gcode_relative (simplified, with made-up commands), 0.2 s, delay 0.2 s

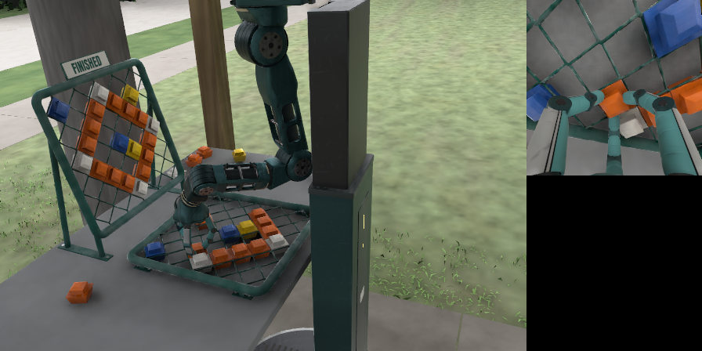R 274 119 42, 0 0 -100, -95 31 0, 34, tips 0 -26 151, 20 11 151, -24 14 151. Base. Camera -402 1082 803, 38 -82 -43, -92 -39 -7

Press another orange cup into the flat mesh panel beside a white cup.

G91 G1 X0.1 Y0.1 Z1.9 A0.0 B0.0 C0.0 S34.9
M100 (thumb) 0.0 -11.2 4.1
M100 (index) 13.2 7.1 6.1
M100 (middle) -14.1 8.1 6.0
